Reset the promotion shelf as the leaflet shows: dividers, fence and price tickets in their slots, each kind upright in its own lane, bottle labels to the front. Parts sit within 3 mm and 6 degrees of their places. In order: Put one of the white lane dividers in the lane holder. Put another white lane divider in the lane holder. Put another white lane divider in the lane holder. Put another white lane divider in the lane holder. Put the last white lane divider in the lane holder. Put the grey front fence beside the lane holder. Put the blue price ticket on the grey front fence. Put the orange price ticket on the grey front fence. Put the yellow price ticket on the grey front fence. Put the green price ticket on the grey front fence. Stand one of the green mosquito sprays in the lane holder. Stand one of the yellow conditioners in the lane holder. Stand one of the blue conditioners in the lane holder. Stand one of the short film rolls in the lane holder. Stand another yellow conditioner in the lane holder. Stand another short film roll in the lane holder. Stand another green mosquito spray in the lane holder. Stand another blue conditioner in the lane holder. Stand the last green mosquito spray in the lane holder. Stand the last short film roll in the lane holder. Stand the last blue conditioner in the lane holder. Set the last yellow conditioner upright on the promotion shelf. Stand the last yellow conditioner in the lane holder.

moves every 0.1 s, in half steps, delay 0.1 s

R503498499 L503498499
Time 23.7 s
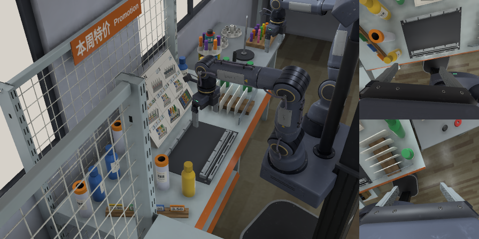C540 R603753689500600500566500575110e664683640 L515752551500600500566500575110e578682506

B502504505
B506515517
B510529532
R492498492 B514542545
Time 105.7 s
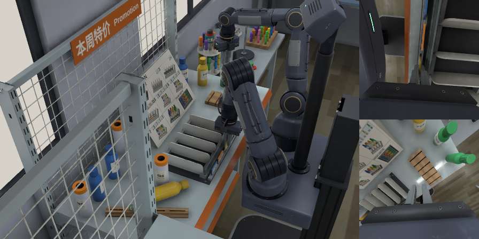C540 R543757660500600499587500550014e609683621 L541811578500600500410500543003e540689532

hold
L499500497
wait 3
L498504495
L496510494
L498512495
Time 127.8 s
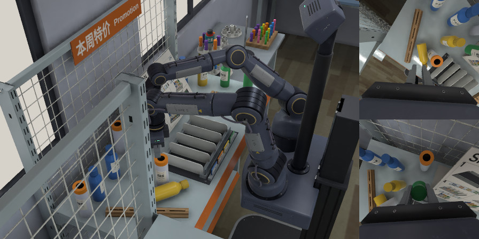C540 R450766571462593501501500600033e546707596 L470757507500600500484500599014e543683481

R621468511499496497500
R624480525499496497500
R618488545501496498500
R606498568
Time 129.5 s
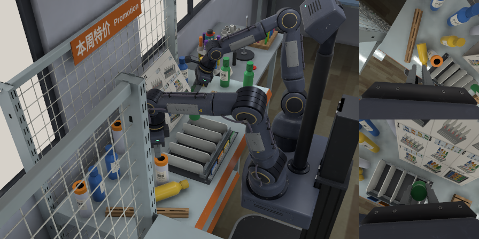C540 R504768614463593498494499600033e598684622 L470757507500600500484500599014e542683481

R501498498
hold
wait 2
R496518498500496496500 L499494508500500500540
R489540500499494491500 L490492520500500500540
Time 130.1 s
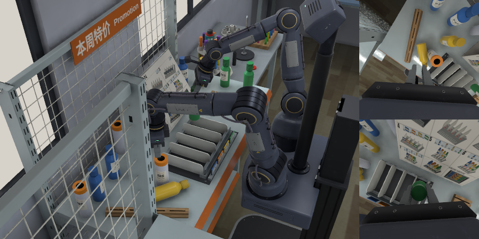C540 R503768614463593498494499600033e598684622 L470757507500600500484500599014e542683481

R491556501 L476504538500498500540
R497560501 L468520552500494500540
R502550501 L460534564500490500533
R504540500 L454542574500490500500
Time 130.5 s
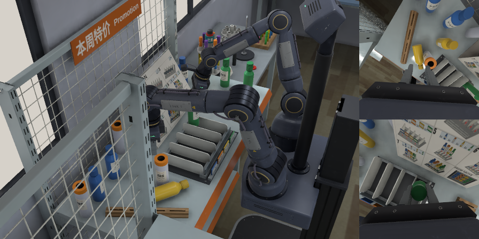C540 R501780614467594497491500600033e590687624 L465758514501600500482500598039e536684486

R504532500500498500500 L449548581501490503500
R503524499500498500512 L447548580501488503500
R503514499 L451546575500488500500
L460540566500492500500
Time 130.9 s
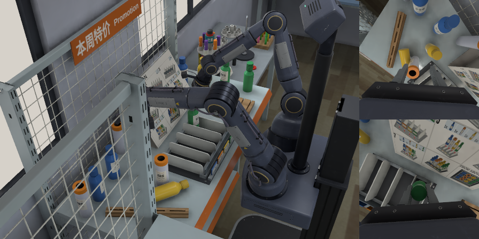C540 R501787614466594497490500600034e586688625 L454768531501600500474500596057e522690499

L471532549501496503500
L481522531501498503500
L493510512
hold
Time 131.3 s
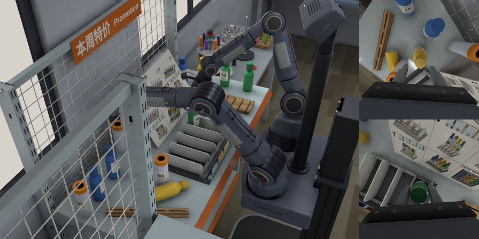C540 R501788614467594497490500600045e585689625 L446776542500600500470500595057e514697508

hold
hold
hold
hold
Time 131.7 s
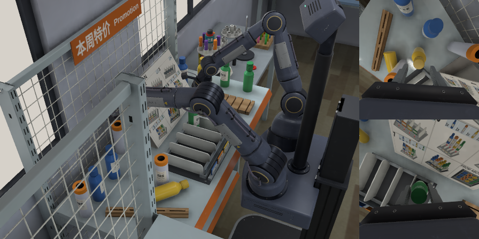C540 R501788614467594497490500600045e586689625 L446777543500600500470500595057e514697508

hold
L501498498
hold
L501498498
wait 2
L501522498500498500500
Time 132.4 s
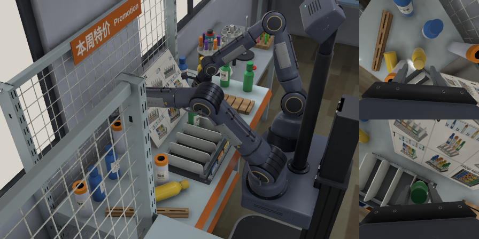C540 R501788614467594497490500600045e586689625 L446776543500600500470500595057e514697508

L502546496
L502554496
L503546499
L503528499
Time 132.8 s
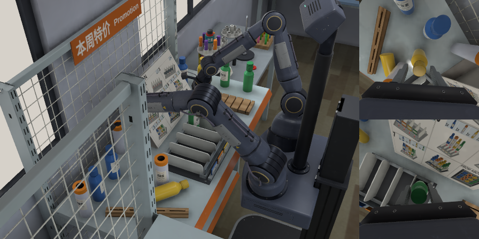C540 R501788614467594497490500600045e586689625 L446786542500600500469500595057e512699509

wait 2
L503498499500500500460
L502498501500500500460
L502498501500500500460
hold
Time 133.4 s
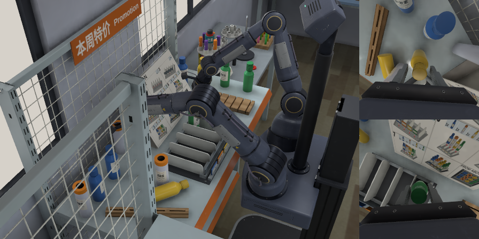C540 R501788614467594497490500600045e586689625 L446788542500600500469500595057e511700509

hold
L503498499500500500460
L503498499500500500467
hold
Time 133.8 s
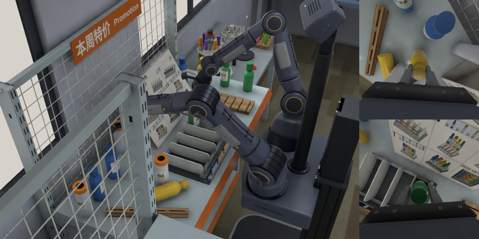C540 R501788614467594497490500600045e586689625 L446788542500600500469500595033e511700509

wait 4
R511474500 L501472498
R523446503 L503440499
R538428514500500496500 L510410508501502503500
R550420530502500490500 L520398519501504503500
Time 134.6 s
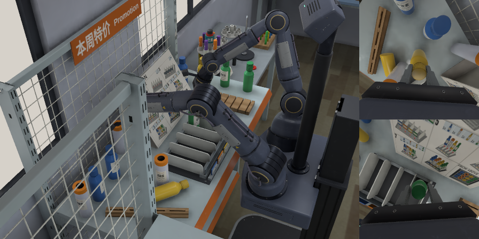C540 R503782614467594497490500600045e591687624 L446782542501600500469500595033e512698508

R561428556502500486500 L537406537500506500500
R571444575501500481500 L553428555500508500500
R572460586500500478500 L568458572500510500500
R574466594502500479500 L578476582500510500500
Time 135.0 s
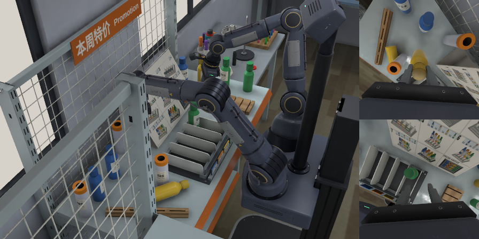C540 R516768625476597498490500600045e604684623 L453764550500600500473500596033e519693509

R575468596502500479500 L583486587500510500500
R574470594502500479500 L585490587500510500500
R569472589504500480500 L584492585500510500500
R565474583503500482500 L587492588501512498500
